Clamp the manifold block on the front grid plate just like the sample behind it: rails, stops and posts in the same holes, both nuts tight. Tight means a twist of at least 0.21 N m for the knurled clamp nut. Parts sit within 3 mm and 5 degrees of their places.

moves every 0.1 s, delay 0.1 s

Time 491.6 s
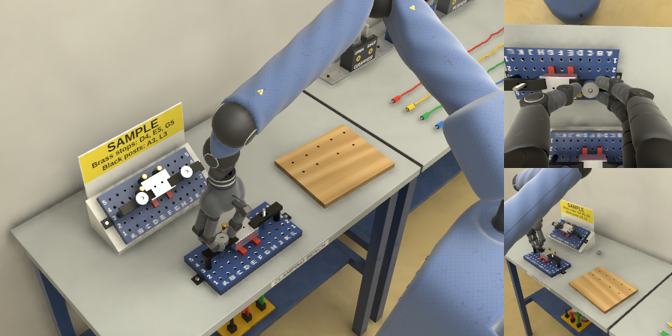C544 R484799502500600499424500436026t500477675i515523678m485527678e566674564

Rm500501500
R500498498
R500490499501499501500i500497499
R500481500501498503500
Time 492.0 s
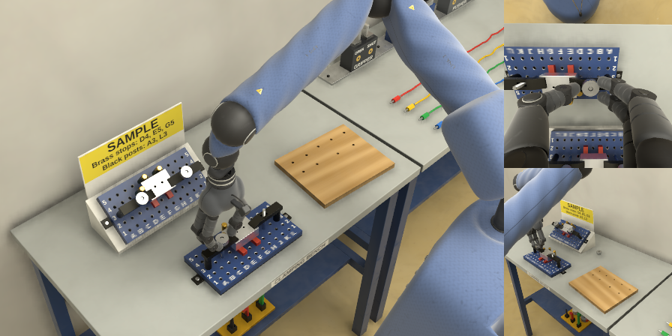C544 R484799502500600500423500436030t500475675i515525678m485528678e566674564

R501477507503494508500t500501500i500496499e522483506
R502479517505489514500t500499500i500502500e534483514
R502484527508484518500t500498501i500504501m500499500e541487520
R501489533510480518500t500496501i500505501m500500499
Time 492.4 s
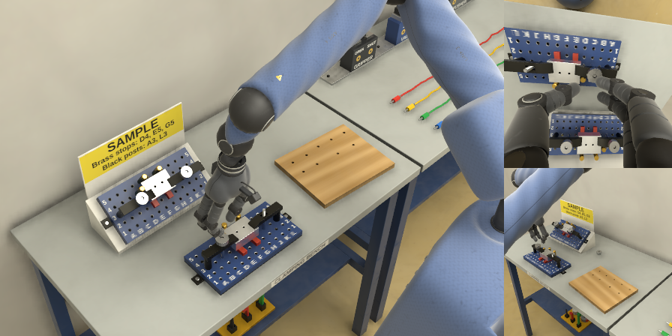C544 R484790508485599504432493427029t500474675i515523677m485528678e575667566

R500493536513477516500i500504501
R500494539517474513500m500501500
R500496540519472509500t500498500e532497514
R499497542521469504500e528497511
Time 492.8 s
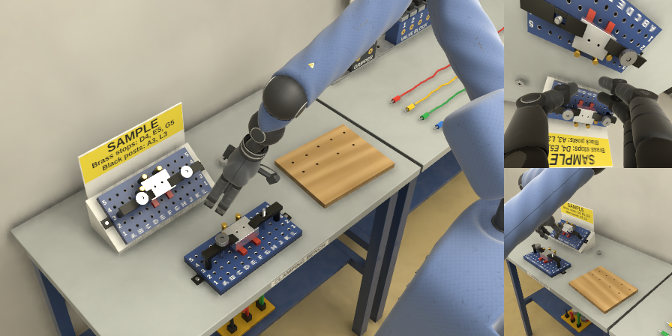C544 R483787524461591514464499407034t500471676i515528678m485528678e591665574

R498497544521467499500e525499510
R498498544521467494500e520498507
R499499543521467492500e515497504
R499500542521467491500e513497504
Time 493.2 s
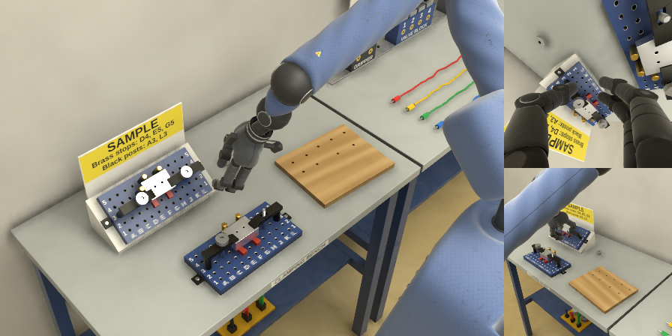C544 R483787544457588520512528405036t500470676i515528678m485529678e602663577

R498501543521466491500e511498503
R498504542520466490500e509499502
R498506543519467489500e506500502
R498509542516467487500e500501501
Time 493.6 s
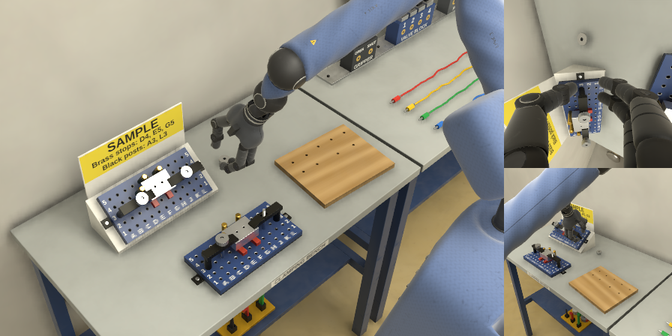C544 R482788563458588524559546434036t500470676i515528678m485529678e606661578

R498514540512468484500
R497518537507471482500
R497522532502474480500e476516501
R497525526497477480500e470528505
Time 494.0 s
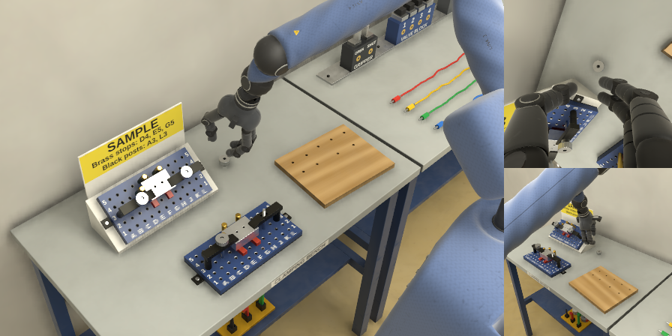C544 R482795580470593520591534475036t500470676i515528678m485529678e604662578

R497527518494480481500e467537508
R498528511492484482500e462537504
R498523505492488486500
R498516501494492490500
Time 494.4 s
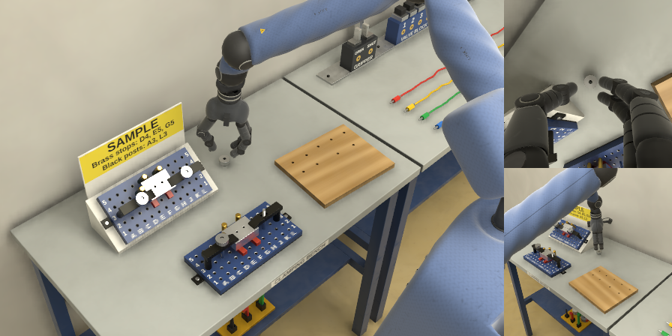C544 R481808587493600504600507500036t500470676i515528678m485529678e590675580

R500507499497496495500
hold
hold
hold
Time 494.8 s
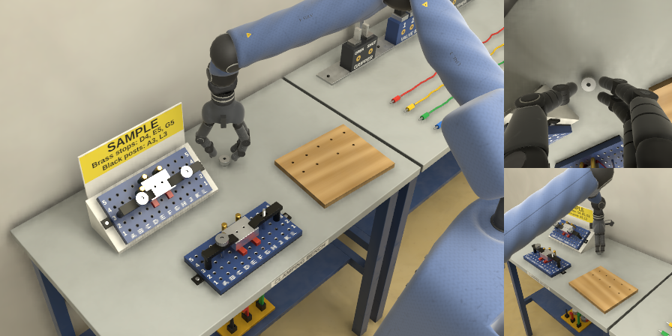C544 R482811588500600500600500505036t500470676i515528678m485529678e584678578

R499499498
hold
hold
R499498498
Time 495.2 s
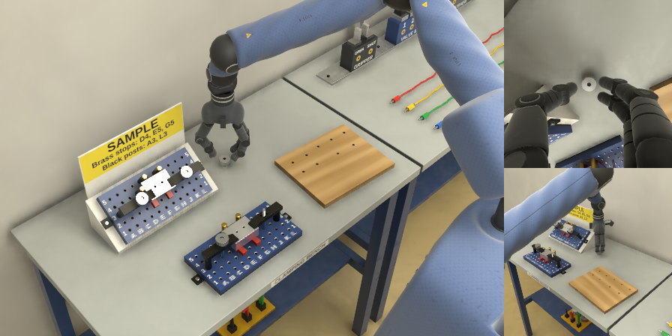C544 R481811587500600500600500505036t500470676i515528678m485529678e583678578

hold
hold
hold
R500505499
R501511499
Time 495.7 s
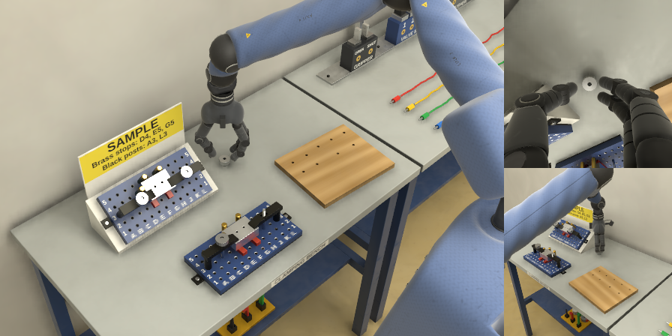C544 R481811587500600500600500505036t500470676i515528678m485529678e583678578

R501513499e496515505
R500511499t500503500i500496500m500496500e497516506
R500506499t500504500i500495500m500495500e497513505
R500502499t500504500i500495500m500495500
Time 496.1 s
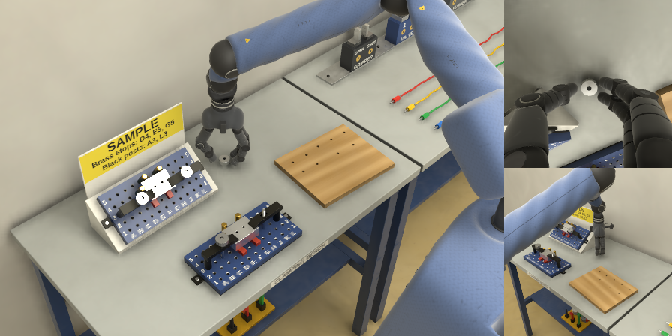C544 R481816587500600500600500505035t500470676i515527678m485528678e582682580

Rt500504500i500495500m500495500
Rt500504500i500495500m500495500
Rt500504500i500495500m500495500
Rt500499500i500501500m500495500
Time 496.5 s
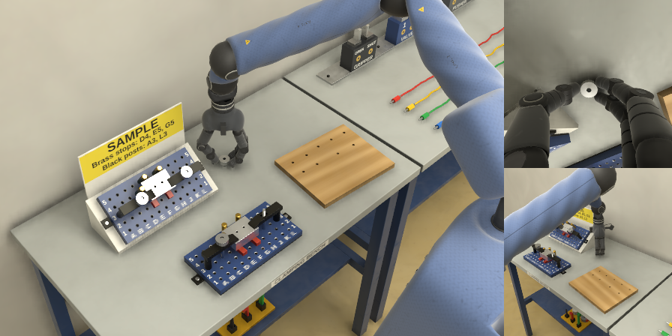C544 R481817587500600500600500505024t500475676i515522678m485522678e583684580

Rt500504499i500496499m500496499
Rt500510497i500492497m500493497
Rm500494497
hold
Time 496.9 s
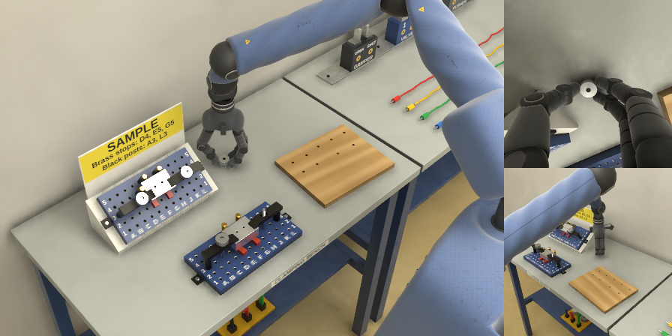C544 R481817588500600500600500505022t500476677i515520678m485520678e583684580

R501498499t500510497i500492498m500493498
hold
hold
hold
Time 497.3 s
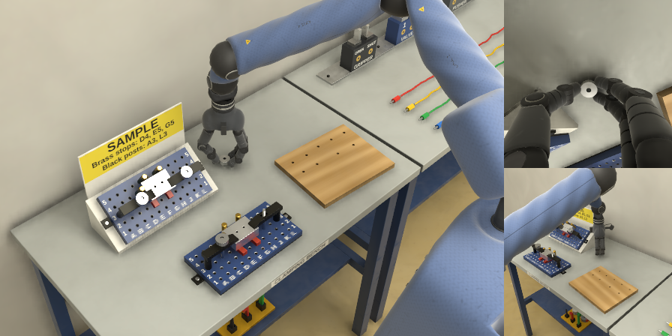C544 R482817588500600500600501505021t500477676i515520678m485520678e583684580

R500495499
R500490499501500500500
R501484498504498504500
R502480496507494508500
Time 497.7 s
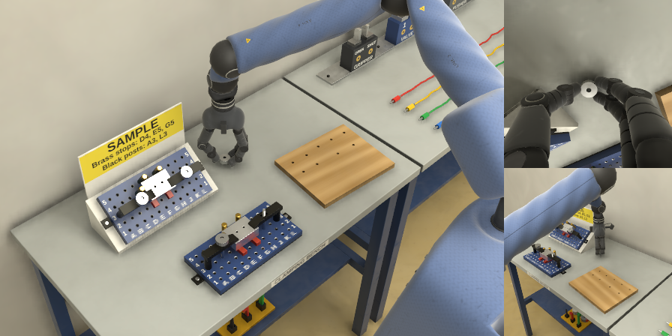C544 R482815588499600500600501505021t500477676i515520678m485520678e583682580

R504472495510489512500i500491497m500492497
R504465491514484515500t500511496i500490497m500491497
R507461485516480515500t500513495i500489496m500490496
R509461478517476512500m500489496
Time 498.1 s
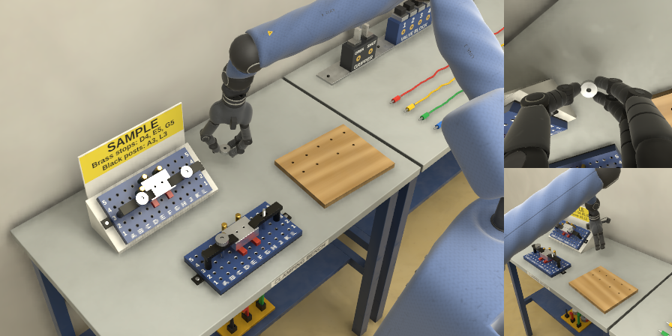C544 R482805586482598513597515521021t500477676i515520678m485520678e597673582

R512464469517471506500t500513495e529467489
R516468461516466500500e522466484
R518475456515463495500e516469483
R519483453513462492500e510473483
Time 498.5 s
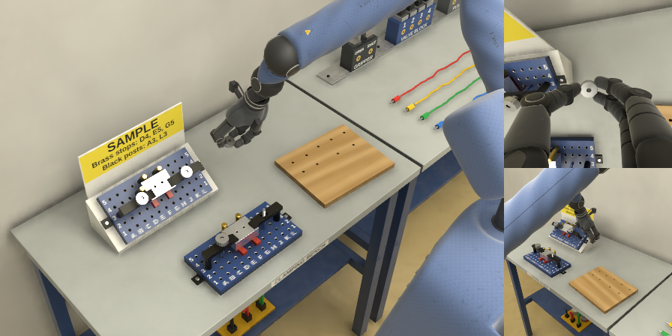C544 R487790574464590525577513562021t500477676i515520678m485520678e609658577

R520491451512463491500e505478484
R520496450512463490500e501480484
R520499450511463489500e497483484
R520501450508463487500e494485484
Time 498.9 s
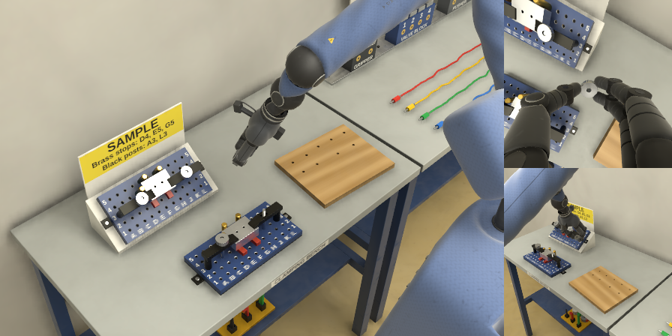C544 R496785554462590522532490594021t500477676i515520678m485520678e612646568

R519502452503467484500e489488484
R516504456499471481500e481492484
R514508460496476479500
R511511466494481479500
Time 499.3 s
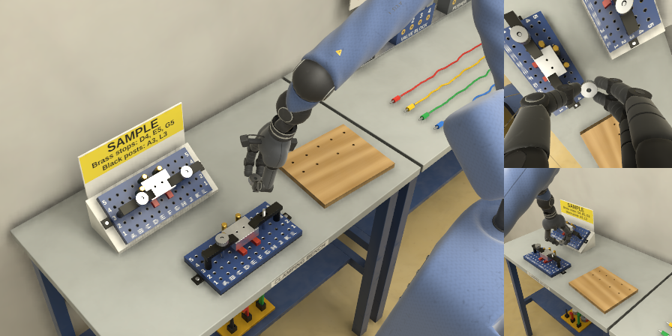C544 R504786534474596512481482597021t500477676i515520678m485520678e607640560

R507513477494487483500
R503513487496492488500
R501508494498496494500
hold
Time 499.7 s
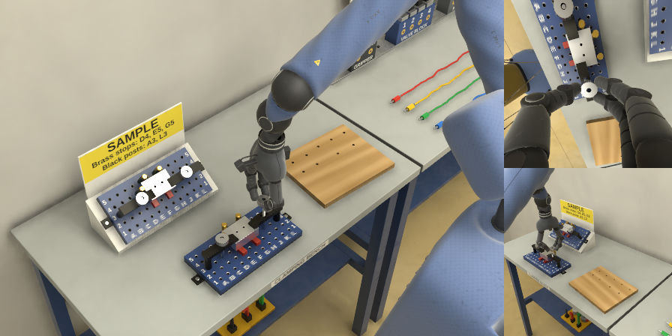C544 R508792524496600503458496591021t500477676i515520678m485520678e595641556

R500499498499500499500
hold
R499499499
hold
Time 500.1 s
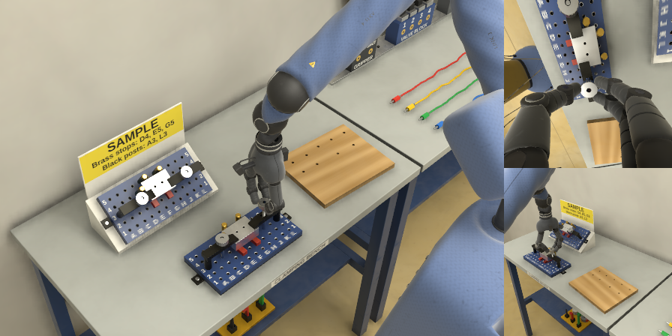C544 R508793524498600501457498590021t500477676i515520678m485520678e594642556

hold
R500501499499501499500
R501503499
R501506499499500499500
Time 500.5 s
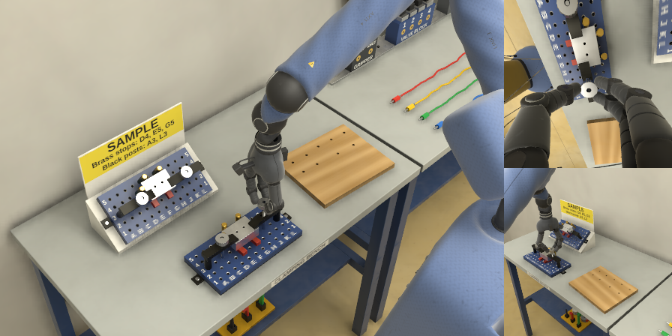C544 R508793524498600500457499590021t500477676i515520678m485520678e594642557

R500507498
R500508498
R500509498
hold
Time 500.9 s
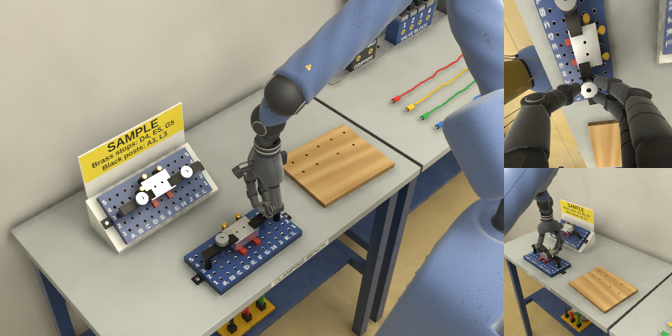C544 R508797524499600499457500590021t500477676i515520678m485520678e592645558

R500501499
hold
hold
R500500499500520500500e499505504
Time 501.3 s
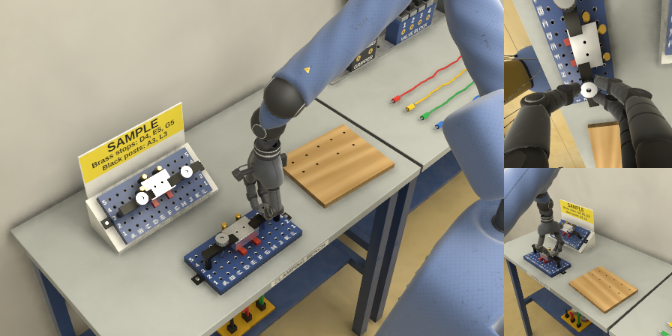C544 R508798524499600500457500590020t500477676i515520678m485520678e591645558

R500500499500541500500
R500500499500549500500
R500500499500550499500e500514512
R500500499500550499500
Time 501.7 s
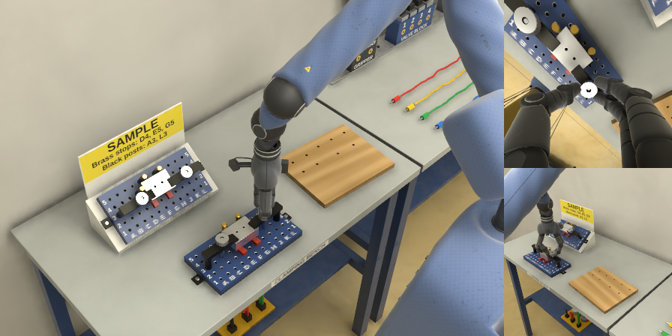C544 R508798524499600500511500599021t500477676i515520678m485520678e592648562

R500500499500550500500e500513511
R500500500500550500500m500491497
R500500500500551500500e500513511
R500500500500550499500
